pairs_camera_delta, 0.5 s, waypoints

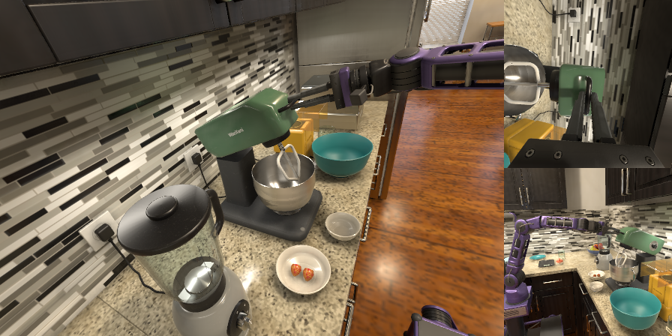R 107 -168 589, -86 13 50, -36 -84 -41, 11. Camera 601, -16 -83 -54

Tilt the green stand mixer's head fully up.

position x=-78 y=-77 z=-5 rotation rx=+4.2 ry=+2.1 rz=+6.0 grip=-11
